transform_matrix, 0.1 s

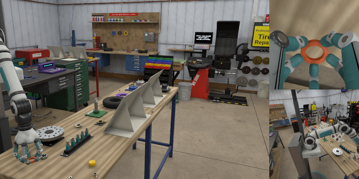R 707 -2 65, 9 0 -100, 99 -9 9, 44, tips 0 -30 146, 29 -9 146, 18 25 146, -18 24 146, -27 -9 146. Base. Camera 1704 -357 670, -66 71 -27, 73 68 1
matrix: 0.093 0.991 0.092 0.707 0.996 -0.093 0.003 -0.002 0.012 0.092 -0.996 0.065; gripper: 0.044; thumb: 0.000 -0.030 0.146; index: 0.029 -0.009 0.146; middle: 0.018 0.025 0.146; ring: -0.018 0.024 0.146; little: -0.027 -0.009 0.146
base: 0.000 0.000 0.000

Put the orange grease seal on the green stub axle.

matrix: 0.142 0.965 0.219 0.684 0.989 -0.146 0.002 0.005 0.034 0.216 -0.976 0.093; gripper: 0.029; thumb: 0.000 -0.023 0.144; index: 0.019 -0.006 0.143; middle: 0.012 0.016 0.143; ring: -0.011 0.015 0.143; little: -0.018 -0.005 0.143
